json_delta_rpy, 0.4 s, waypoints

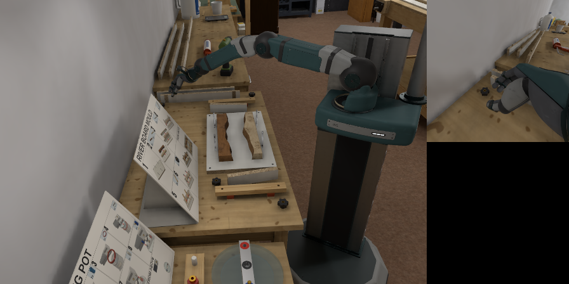R 9 -842 59, 44 -45 -78, -71 -70 0, 31, tips 15 24 124, 24 69 125, 7 70 125. Base. Camera 1166 161 732, -70 -47 -54, -52 85 -7

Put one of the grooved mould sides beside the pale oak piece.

{"arm": {"position": {"x": 0.3, "y": 0.2, "z": 0.2}, "rotation": {"roll": 0.3, "pitch": 0.1, "yaw": 0.1}, "thumb": {"thumb_x": 0.0, "thumb_y": -0.3, "thumb_z": 0.0}, "index": {"index_x": -0.9, "index_y": -0.4, "index_z": -0.2}, "middle": {"middle_x": 0.0, "middle_y": -0.5, "middle_z": 0.1}}, "base": {"forward": -3.1, "left": 0.2, "turn_left": -10.1}}
